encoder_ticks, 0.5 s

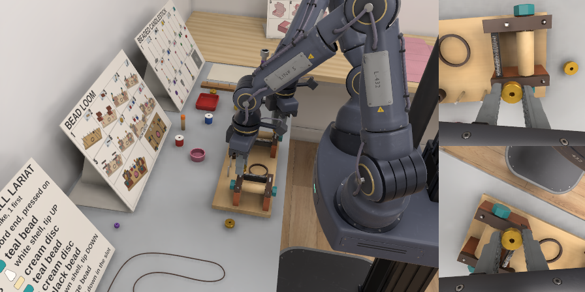R joints 21 30 53 132 -53 55 -139, 300 -119 113, 0 0 -100, -50 87 0, 26. L joints -64 44 -53 115 21 43 172, 382 81 114, 0 0 -100, 17 99 0, 26. Torso joints 510. Base. Camera 324 891 813, 11 -78 -62, -98 -18 4
2291,2384,2650,3554,1447,2672,470,26,1324,2543,1450,3358,2285,2542,4009,26,510,0,0,2048

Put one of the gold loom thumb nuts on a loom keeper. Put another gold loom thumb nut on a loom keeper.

2283,2401,2631,3560,1421,2660,488,1,1315,2582,1426,3362,2348,2535,3956,1,511,0,0,2048
